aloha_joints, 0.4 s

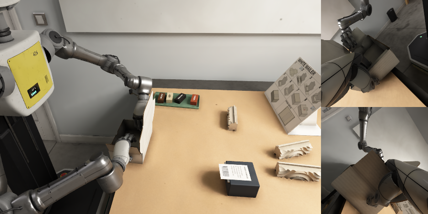R joints 14 38 -21 109 111 -55 -79, 516 -93 77, 20 69 -70, -9 72 69, 59, tips 12 12 134, 25 87 136, 7 87 136, -11 87 132. L joints 34 46 -47 112 78 -64 -49, 533 125 26, 13 -5 -99, 19 98 -2, 3, tips 17 -42 132, 22 -62 134, 6 -60 134, -12 -59 131. Torso joints 727. Base. Camera 737 -812 805, -9 82 -56, 100 9 -2
[0.591, 0.800, -0.814, 1.963, 1.367, -1.124, -0.855, 0.03, 0.017, -0.042, 0.132, 0.022, -0.062, 0.134, 0.006, -0.060, 0.134, -0.012, -0.059, 0.131, 0.236, 0.662, -0.366, 1.906, 1.935, -0.959, -1.370, 0.57, 0.012, 0.012, 0.134, 0.025, 0.087, 0.136, 0.007, 0.087, 0.136, -0.011, 0.087, 0.132, 0.727, 0.000, 0.000, 0.000]

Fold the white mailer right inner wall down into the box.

[0.585, 0.794, -0.821, 1.947, 1.367, -1.120, -0.865, 0.00, 0.021, -0.075, 0.115, 0.022, -0.044, 0.126, 0.006, -0.051, 0.130, -0.011, -0.055, 0.129, 0.300, 0.737, -0.523, 2.029, 1.613, -0.853, -1.061, 0.48, 0.013, 0.019, 0.134, 0.025, 0.083, 0.136, 0.007, 0.083, 0.136, -0.011, 0.082, 0.132, 0.726, 0.000, 0.000, 0.000]
